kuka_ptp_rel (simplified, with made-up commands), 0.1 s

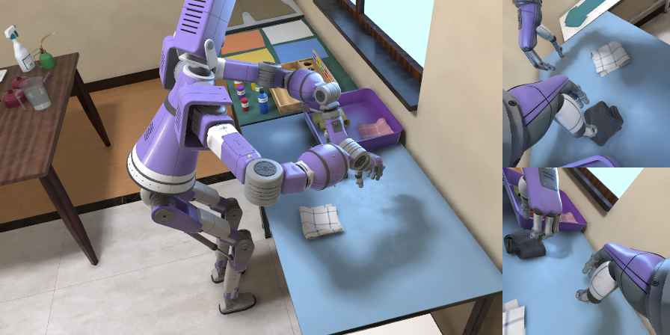R joints 98 81 -83 101 95 -41 -16, 506 -363 895, 3 1 -100, 87 50 3, 37, tips 15 21 124, 21 73 125, 4 73 125, -13 73 122. L joints 96 -1 -75 71 74 -71 -23, 482 -166 865, 0 17 -99, -2 99 17, 48, tips 15 -16 124, 21 -78 125, 4 -78 125, -12 -79 121. Torso joints 406. Base. Camera -12 -1253 1876, 13 74 -66, 95 -28 -13

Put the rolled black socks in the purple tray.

L: GRIP(47.5)
